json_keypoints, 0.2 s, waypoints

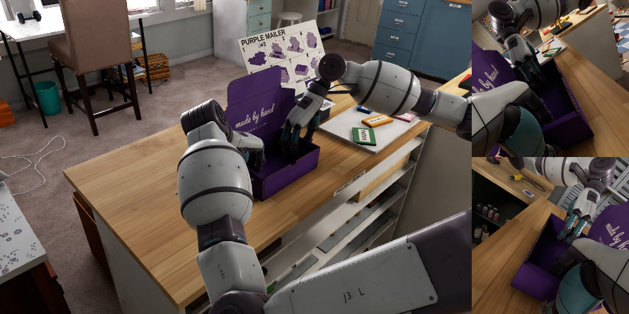R 667 -131 38, 0 2 -100, 9 100 2, 25, tips 21 35 153, 30 81 154, 6 81 154. L 669 86 40, 2 -6 -100, -10 99 -6, 27, tips 21 -34 153, 30 -80 154, 6 -81 154. Base. Camera 105 647 652, 61 -56 -57, -68 -74 0
{"right": {"points": [666.8, -133.6, 157.6, 665.1, -153.7, 37.2, 669.0, -108.7, 38.1], "thumb": [21.2, 35.0, 153.3], "index": [30.2, 80.6, 154.4], "middle": [6.3, 80.6, 154.5]}, "left": {"points": [667.2, 93.2, 160.0, 666.9, 109.4, 38.9, 671.5, 63.2, 41.6], "thumb": [21.2, -33.6, 153.3], "index": [29.6, -80.5, 154.4], "middle": [5.8, -80.6, 154.1]}, "base": [0.0, 0.0, 0.000]}

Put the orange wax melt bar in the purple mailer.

{"right": {"points": [666.8, -133.6, 159.6, 665.1, -153.6, 39.2, 669.0, -108.8, 40.1], "thumb": [21.3, 35.2, 153.3], "index": [30.2, 80.8, 153.7], "middle": [6.3, 81.7, 154.5]}, "left": {"points": [667.2, 93.2, 163.0, 667.0, 109.1, 41.9, 671.5, 63.6, 44.6], "thumb": [21.2, -34.9, 153.2], "index": [29.6, -80.1, 154.1], "middle": [5.8, -81.5, 154.1]}, "base": [0.1, 0.2, 0.000]}
